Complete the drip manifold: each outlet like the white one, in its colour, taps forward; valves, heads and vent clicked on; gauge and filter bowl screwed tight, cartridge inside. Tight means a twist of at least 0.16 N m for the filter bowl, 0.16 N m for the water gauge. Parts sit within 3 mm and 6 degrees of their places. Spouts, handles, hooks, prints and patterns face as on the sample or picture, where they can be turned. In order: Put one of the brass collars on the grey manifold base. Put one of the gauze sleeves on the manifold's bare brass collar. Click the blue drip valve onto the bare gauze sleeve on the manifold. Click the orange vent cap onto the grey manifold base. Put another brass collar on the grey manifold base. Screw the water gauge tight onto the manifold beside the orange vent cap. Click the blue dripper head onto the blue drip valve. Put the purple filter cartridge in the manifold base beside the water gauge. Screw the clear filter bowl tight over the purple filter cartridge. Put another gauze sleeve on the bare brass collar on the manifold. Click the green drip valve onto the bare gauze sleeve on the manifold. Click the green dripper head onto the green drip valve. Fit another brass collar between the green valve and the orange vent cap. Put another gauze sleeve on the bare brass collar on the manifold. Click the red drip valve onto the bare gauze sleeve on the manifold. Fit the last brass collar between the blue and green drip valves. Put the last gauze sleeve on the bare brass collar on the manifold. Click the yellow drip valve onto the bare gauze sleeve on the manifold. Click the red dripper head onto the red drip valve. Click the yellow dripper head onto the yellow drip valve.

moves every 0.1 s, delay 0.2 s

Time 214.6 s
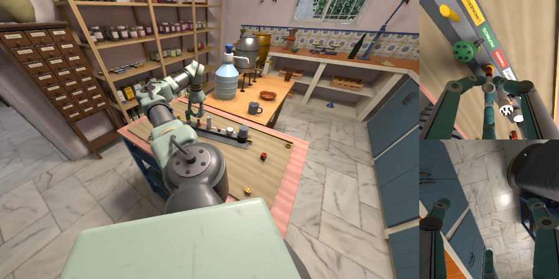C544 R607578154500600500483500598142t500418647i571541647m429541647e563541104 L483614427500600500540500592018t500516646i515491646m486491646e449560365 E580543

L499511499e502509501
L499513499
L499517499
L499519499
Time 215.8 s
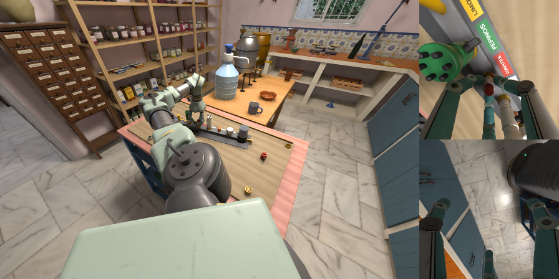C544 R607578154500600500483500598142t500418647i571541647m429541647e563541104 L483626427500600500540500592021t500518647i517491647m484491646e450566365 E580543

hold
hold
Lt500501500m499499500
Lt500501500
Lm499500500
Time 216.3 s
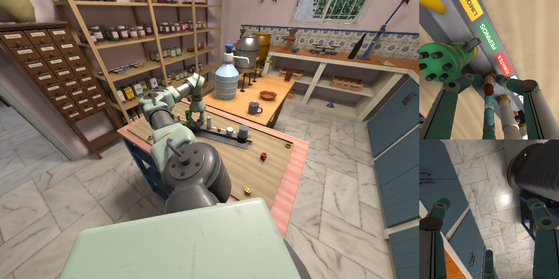C544 R607578154500600500483500598142t500418647i571541647m429541647e563541104 L483626427500600500540500592029t500523647i520489647m480489646e450566365 E580543

hold
Lm499500500
hold
L499497499t500503500i503498499m497498500
L499488499
L499476499
L500460499i501499500e500483502
L502449497500501500500t500503500i502498500m497499500e501478503
L511446491500507500500m498499500e501478502
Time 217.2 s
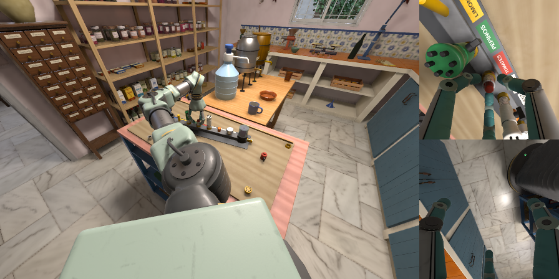C544 R607578154500600500483500598142t500418647i571541647m429541647e563541103 L482621427500600500540500592035t500526647i522487646m478487646e449562365 E580543

L523450483500514500500
L537466473500523500500
L547482467500530500500
L553496462500534500500
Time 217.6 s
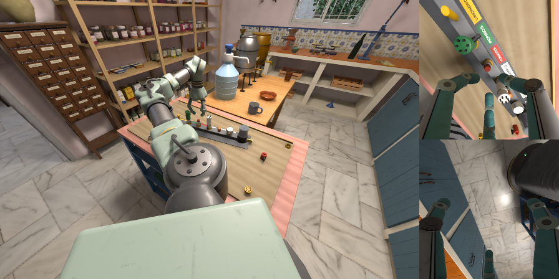C544 R607578154500600500483500598142t500418647i571541647m429541647e564541104 L488604424500600501549499587040t500528647i524486646m476486646e449555365 E580543

L555503461500535500500e512501507
L554506461500535500500e517503509
L554507462499536500500e521503511
L554507462499536500500e526501513
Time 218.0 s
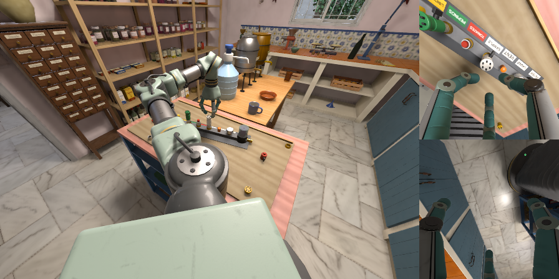C544 R607578154500600500483500598142t500418647i571541647m429541647e563541104 L506602411500600501580500560040t500528647i524485646m476486646e453554367 E580543

L554507462499535500500e530500513
L554507462500535499500e533499514
L554507461500535499500e536499514
L554507461500535499500
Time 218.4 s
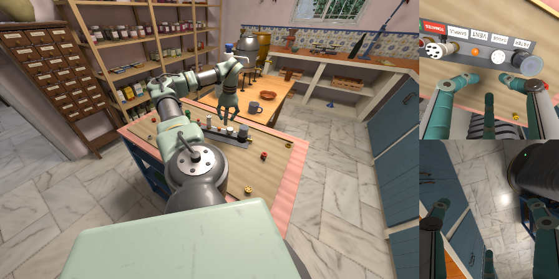C544 R607577154500600500483500598142t500418647i571541647m429541647e563540104 L526605398500600501598500521040t500528647i524485646m476486646e463554371 E580543

L554507462499535499500
L553508462499535500500
L554508462500536500500
L553510462500535500500
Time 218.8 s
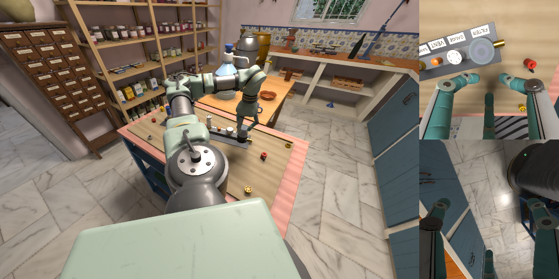C544 R607577154500600500483500598142t500418647i571541647m429541647e563541104 L545608384500600500597500477040t500528647i524485646m476486646e477554376 E580543

L551513464500534499500
L542518470500528499500e545501502
L530522478500521499500e535502500
L513523486e518503499
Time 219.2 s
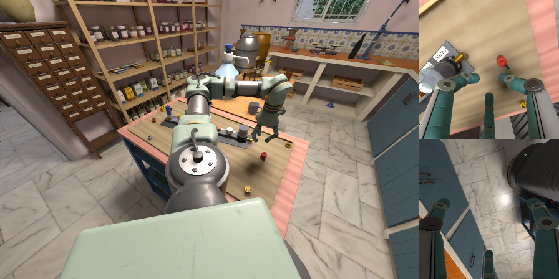C544 R607577154500600500483500598142t500418647i571541647m429541647e563541104 L564613371500600500579500439040t500528647i524485646m476486646e495554377 E580543

L499522493e505504500
L494514497
L495506499
hold
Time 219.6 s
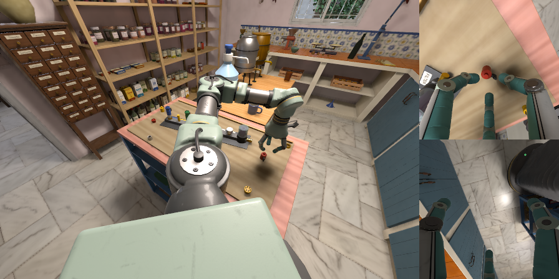C544 R607578154500600500483500598142t500418647i571541647m429541647e562541103 L569621366500600500570500428040t500528647i524485646m476486646e499556377 E580543

L499499499500501500500
hold
hold
L498508503
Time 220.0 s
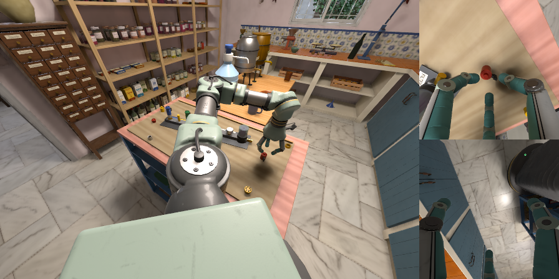C544 R607578154500600500483500598142t500418647i571541647m429541647e563541104 L568623366500600500570500428040t500528647i524485646m476486646e499556377 E580543

L497517506
L496526505
L498527503t500496500i498502500m503502500
L499524500t500495500i497502500m504502500
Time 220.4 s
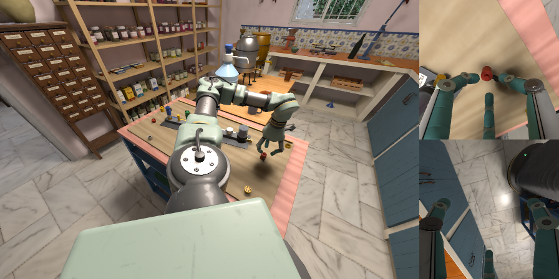C544 R607578154500600500483500598142t500418647i571541647m429541647e563541104 L568626368500600500569500428040t500528647i524485646m476486646e498557377 E580543

L499517499t500495500m504502500
L499508499t500495500i497502500m504502500
Lt500495500i497502500m504502500
L499499500t500495500i497502500m504502500
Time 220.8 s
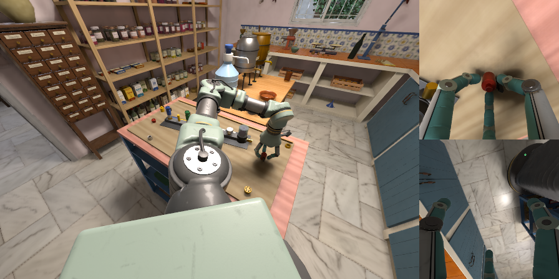C544 R607578154500600500483500598142t500418647i571541647m429541647e563541103 L568635368500600500569500428032t500524647i522487646m479488646e499559377 E580543

Lt500495500i497502500m504502500
Lt500499500i496502500m504502500
Lt500496498i496503498m505503498
Lt500492496i491506495m509506495
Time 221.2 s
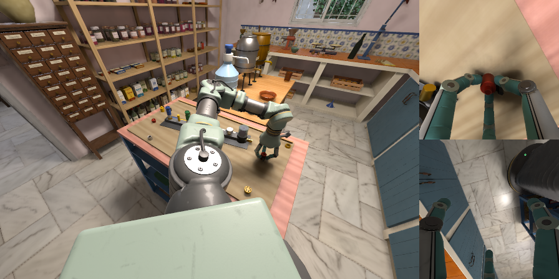C544 R607578154500600500483500598142t500418647i571541647m429541647e563541104 L568635368500600500569500428025t500519647i519489647m482490647e499559377 E580543

Lt500488494i487508493m514508492
Lt500489495
Li488507494m513507493
hold
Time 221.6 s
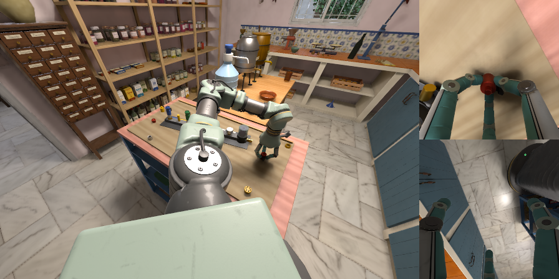C544 R607578154500600500483500598142t500418647i571541647m429541647e563541103 L568635368500600500569500428022t500518646i518490646m484490646e499559377 E580543

hold
L499488499
L499476499
L499459500
L498449501500498500500
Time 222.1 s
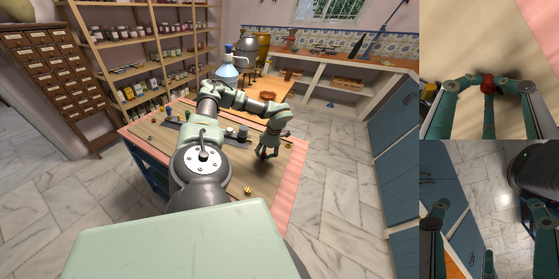C544 R607578154500600500483500598142t500418647i571541647m429541647e563541103 L567632368500600500569500428022t500518646i518490646m484490646e499558377 E580543

L490443506500491500500
L479445513500482500500
L464456522500468500500
L454469529500457500500
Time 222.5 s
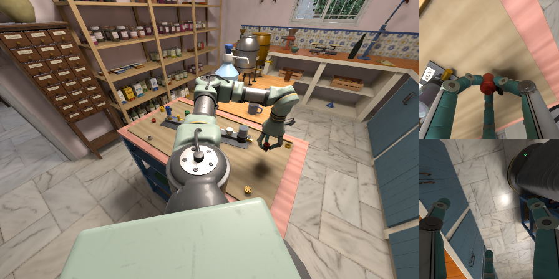C544 R607578154500600500483500598142t500418647i571541647m429541647e563541104 L565614370501600500576500435022t500518646i518490646m484490646e494554377 E580543

L447481534499449501500
L445487536500446501500
L444490537500445501500e455504492
Re503501502 L444492536500445500500e458507490
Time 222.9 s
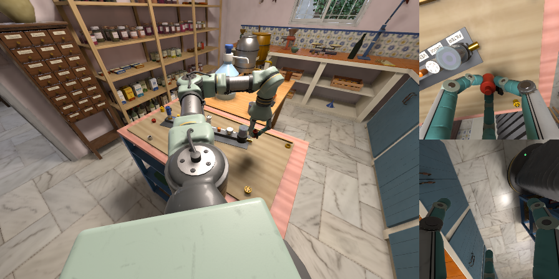C544 R607578154500600500483500598142t500418647i571541647m429541647e563541103 L548605381501600500599499486022t500518646i518490646m484490646e478553376 E580543

L444492536500445500500
L444492536500446500500
L444493536500446501500
L444492536501446501500e474504489
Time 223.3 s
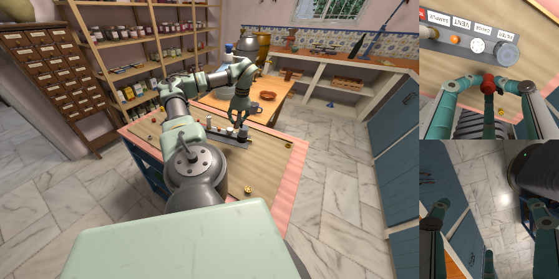C544 R607578154500600500483500598142t500418647i571541647m429541647e563541104 L528603395501600500586499552022t500518646i518490646m484490646e462556371 E580543

L445491536501445501500e478505490
L445492535500445500500e480501491
L444492536500445500500i487506494m512508494e483495492
L443493536500446501500e485490494
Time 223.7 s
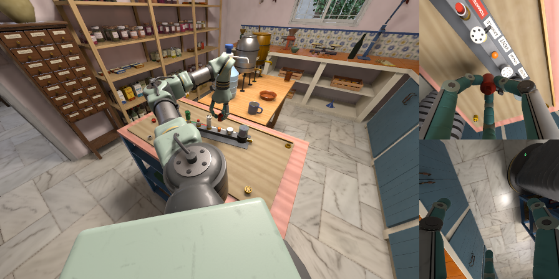C544 R607578154500600500483500598142t500418647i571541647m429541647e563541104 L509600408500600500534500594022t500518646i518490646m484490646e453557367 E580543

L444494536501446501500e490490495
Re501499501 L446498535501447501500e494490497
L454505529501455500500
L466513522500466500500
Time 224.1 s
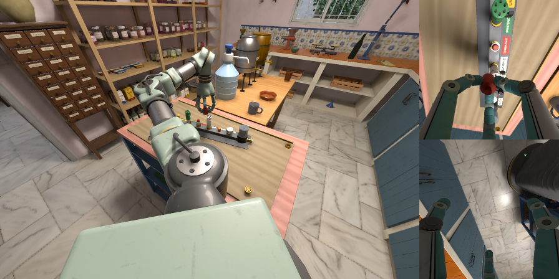C544 R607578154500600500483500598142t500418647i571541647m429541647e564541104 L489599421500600500469500595022t500518646i518489646m483491646e449554365 E580543

L484518513500480500500
L498520506
L504514501501498501500
hold
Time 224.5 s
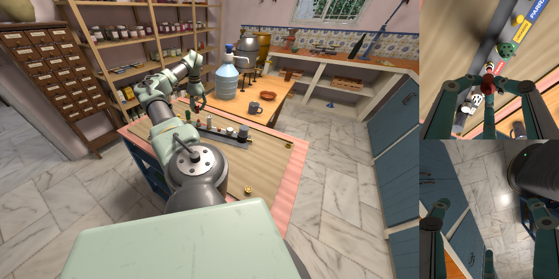C544 R608578154500600500483500598142t500418647i571541647m429541647e564541104 L482605427500600499440501580022t500518646i518489646m483491646e450555366 E580543

hold
hold
hold
L499506499500502500500t500491496i488508494m513507493
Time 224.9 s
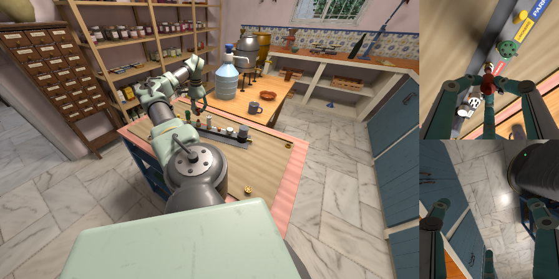C544 R607578154500600500483500598142t500418647i571541647m429541647e563541104 L482607427499600500440500580022t500518646i518489646m483491646e450556366 E580543

L500514499500504500500
L499520499500504500500
L499521499
L499517499e501512500
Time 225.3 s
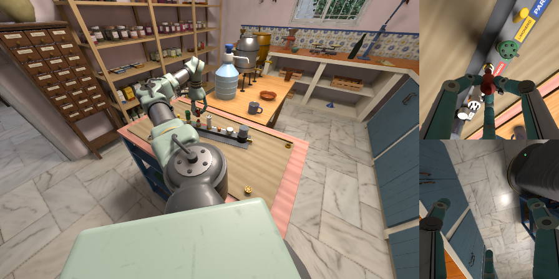C544 R607578154500600500483500598142t500418647i571541647m429541647e564541104 L482611427499600500443500582022t500518646i518489646m484491646e450558366 E580543

L499512499
L500507499
L499503498
L499501498
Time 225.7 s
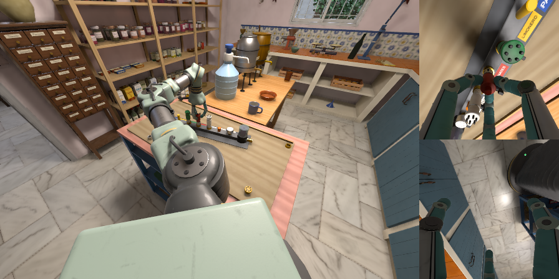C544 R607577154500600500483500598142t500418647i571541647m429541647e564541104 L482616427499600500444500583022t500518646i518490646m484491646e450561365 E580543

hold
L499500499
hold
hold
L499502499t500482491i478513487m523512486
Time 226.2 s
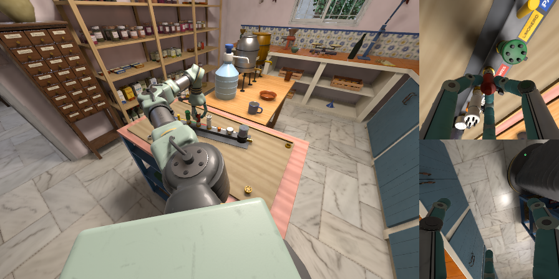C544 R607578154500600500483500598142t500418647i571541647m429541647e564541104 L482617427499600500444499583022t500518646i518490646m484491646e450561365 E580543

L499505499t500471482i466520473m535519472
L499509499t500467477i462522466m539521465
L498513499i462522467
L498516499t500468478m538521466
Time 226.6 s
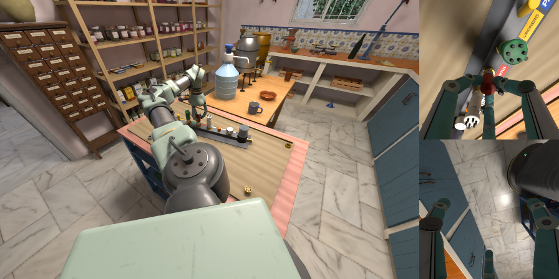C544 R607578154500600500483500598142t500418647i571541647m429541647e564541104 L483618428499600501444499583020t500517645i518490645m484491645e450562366 E580543

L498517499
L498514499
L498513499499500500500
L498508499
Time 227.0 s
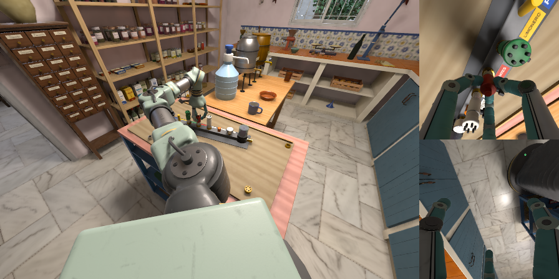C544 R608578154500600500483500598142t500418647i571541647m429541647e564541105 L483619429500600501444499583020t500517645i517490644m485492644e450563367 E580543

L498503499
L498499499
L498496499
L498495499
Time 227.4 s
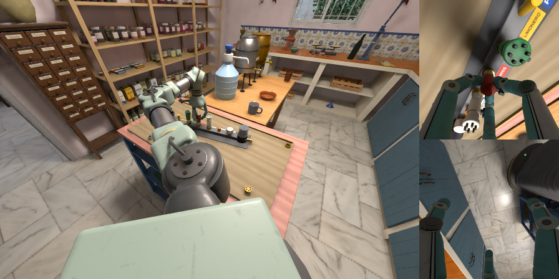C544 R608578154500600500483500598142t500418647i571541647m429541647e564541104 L483619428499600501444499583020t500517645i517490644m485492644e450562366 E580543

hold
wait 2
Lt500483491i478513487m522513486
Lt500499500i499500500m501500500
Lt500501500i501499500m499499500
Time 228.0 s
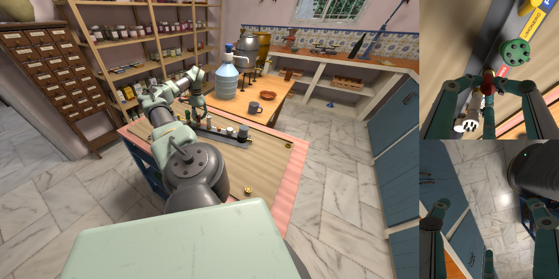C544 R607577154500600500483500598142t500418647i571541647m429541647e563541103 L482619427499600500444500583020t500517645i517490645m484491645e449562365 E580543

Lt500502500i502499500m498499500
Lt500503499i503499499m498499499
Lt500506500i504498500m497498500
Lt500506501i504498501m496497500
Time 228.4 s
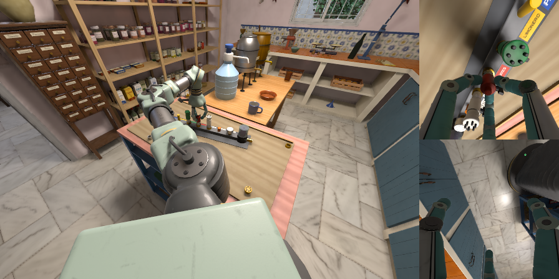C544 R607577154500600500483500598142t500418647i571541647m429541647e563541103 L482618427500600500444500583026t500520646i519488645m481490646e450562365 E580543

Lt500505501m496497501
L499498499t500503501
L499497499
L499492499
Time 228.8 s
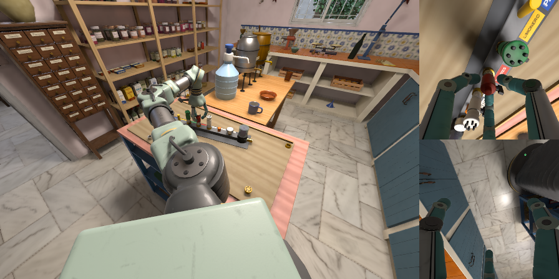C544 R607577154500600500483500598142t500418647i571541647m429541647e564541104 L482618427499600500444500583036t500526646i523486646m477487646e450561365 E580543

L500484499t500501500
L503471498i501500500e502491501
L508458496t500501500
L521456492500501500500
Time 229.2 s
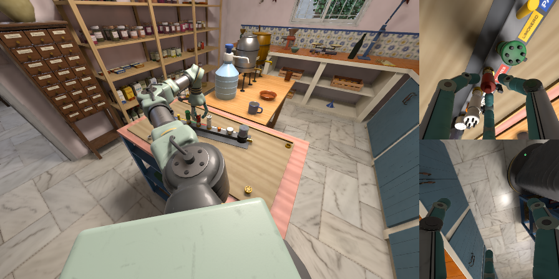C544 R607577154500600500483500598142t500418647i571541647m429541647e564541104 L482615427499600500444499583038t500527647i523486646m476486646e450559365 E580543

L537465487500503500500
L552479482500504500500
L560491480500504500500
L562499480500503500500e529503512
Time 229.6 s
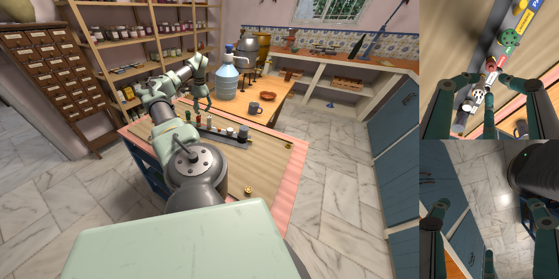C544 R608578154500600500483500598142t500418647i571541647m429541647e564541104 L491602425500600500445499584039t500528647i524486646m476486646e454555368 E580543

L562504480499503500500e532505512
L562505480500504500500
L562505479500504499500
L562505479500504499500
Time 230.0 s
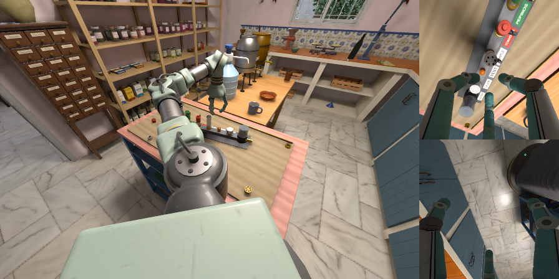C544 R607578154500600500483500598142t500418647i571541647m429541647e563541104 L513602418499600500449499586039t500528647i524486646m476486646e464555372 E580543

L562505479500504499500
L562505479500504500500
L562506479500504500500
L562506480500504500500
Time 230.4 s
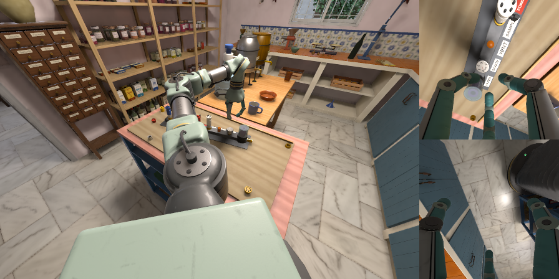C544 R607578154500600500483500598142t500418647i571541647m429541647e563541103 L536604411499600500453499589039t500528647i524486646m476486646e478554375 E580543

L562505480500504499500
L562505479500503499500
L562505479500503499500e556496497
L562505479500504500500e558496493
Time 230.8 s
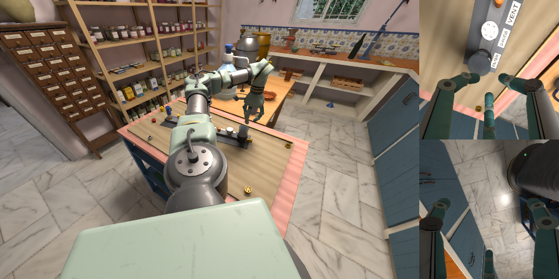C544 R607578154500600500483500598142t500418647i571541647m429541647e563541103 L558607404499600500458499591039t500528647i524486646m476486646e495553377 E580543

L561505480500504500500e559497490
L561506480500504499500e561500487
L561508480500504499500
L559514480501504499500
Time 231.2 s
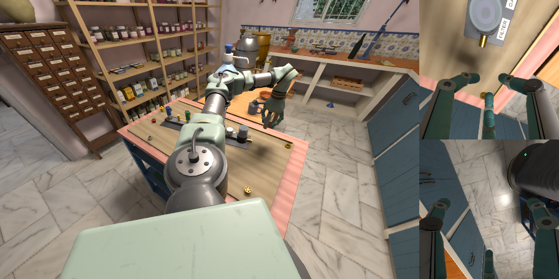C544 R607578154500600500483500598142t500418647i571541647m429541647e563541103 L580610397499600500462500592039t500528647i524486646m476486646e516552374 E580543

L555523481501504500500
L544531485
L528536490
L515535495
